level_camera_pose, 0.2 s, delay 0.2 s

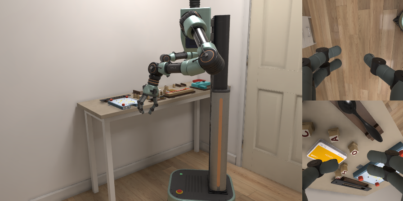R 15 435 2085, -37 92 -12, -9 -16 -98, 40, tips 0 -29 129, 12 28 131, -12 28 131. L -42 426 1395, -28 96 -10, 83 29 48, 35, tips 0 27 146, 12 -26 147, -12 -25 146. Base. Camera 539, -1 26 97, 100 3 0
R504609771463592488491484402040t500500500i500500500m500500500 L490607599472596490583529548035t500500500i500500500m500500500 B500500500

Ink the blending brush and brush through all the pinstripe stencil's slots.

R512609771469594486519492402040 L490607599473596490583529548035
